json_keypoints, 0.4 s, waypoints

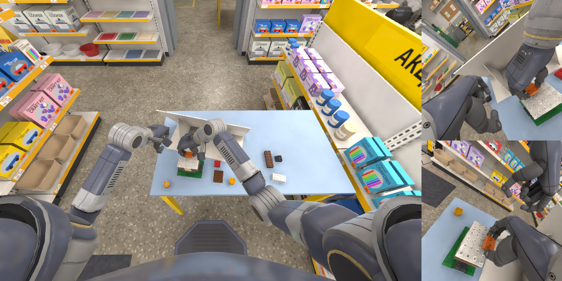R 451 102 881, 0 0 -100, 20 98 0, 25, tips 14 28 124, 24 67 125, 6 69 125, -10 43 56, -22 42 51. L 463 201 953, 1 0 -100, -98 19 -1, 24, tips 17 -20 107, 17 -74 108, 6 -44 74, -9 -41 66, -21 -39 60. Base. Head 0 56. Camera 104 1 1512, 56 0 -83, 0 -100 0
{"right": {"points": [450.8, 101.8, 1000.7, 446.4, 79.9, 880.7, 455.3, 124.3, 880.8], "thumb": [13.6, 27.8, 124.1], "index": [24.5, 67.3, 125.1], "middle": [6.1, 68.7, 124.8], "ring": [-10.4, 42.6, 56.0], "little": [-22.0, 41.9, 51.1]}, "left": {"points": [462.1, 201.6, 1073.3, 441.4, 205.3, 953.1, 484.3, 196.9, 953.4], "thumb": [16.7, -20.1, 106.7], "index": [16.5, -73.9, 107.8], "middle": [6.5, -43.9, 74.0], "ring": [-9.5, -40.6, 65.6], "little": [-21.4, -39.1, 59.7]}, "base": [0.0, 0.0, 0.000], "head": [0.001, 0.977]}

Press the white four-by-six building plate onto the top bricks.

{"right": {"points": [453.2, 104.7, 1000.9, 450.2, 90.2, 880.9, 456.1, 120.0, 881.0], "thumb": [18.7, 64.2, 108.4], "index": [21.5, 49.3, 119.1], "middle": [5.5, 52.0, 117.5], "ring": [-10.5, 42.9, 55.8], "little": [-21.4, 41.1, 50.8]}, "left": {"points": [462.9, 202.0, 1072.4, 441.3, 205.4, 952.4, 484.8, 197.1, 952.5], "thumb": [16.7, -20.2, 106.7], "index": [16.4, -74.3, 107.9], "middle": [6.5, -43.9, 74.1], "ring": [-9.5, -40.6, 64.8], "little": [-21.0, -38.7, 58.8]}, "base": [-0.1, 0.4, 0.000]}
